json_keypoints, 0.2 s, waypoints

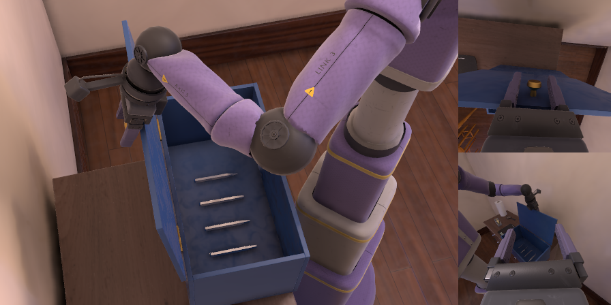R 320 -66 1456, 4 100 -7, 100 -3 5, 68. L 332 365 1243, 27 25 -93, 68 -73 -1, 44. Camera -57 743 2015, 25 -46 -85, -86 -51 3
{"right": {"points": [315.7, -185.9, 1464.8, 276.2, -64.9, 1453.9, 364.0, -67.8, 1458.7]}, "left": {"points": [300.1, 334.5, 1354.3, 353.8, 341.6, 1242.6, 310.2, 388.6, 1243.0]}}

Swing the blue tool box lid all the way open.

{"right": {"points": [316.2, -186.3, 1464.5, 276.8, -65.2, 1453.6, 364.6, -68.2, 1458.6]}, "left": {"points": [300.1, 335.2, 1352.9, 367.3, 351.1, 1249.0, 321.0, 401.1, 1249.0]}}
